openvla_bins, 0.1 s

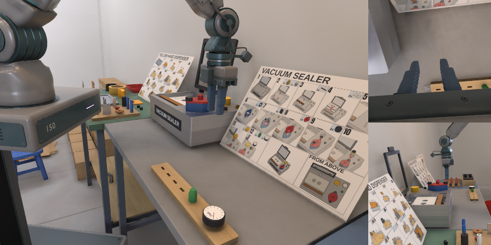R 89 -40 681, -3 95 32, 47 30 -83, 32. Camera 337, 3 -95 -32

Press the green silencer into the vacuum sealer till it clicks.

123 140 112 129 131 128 75
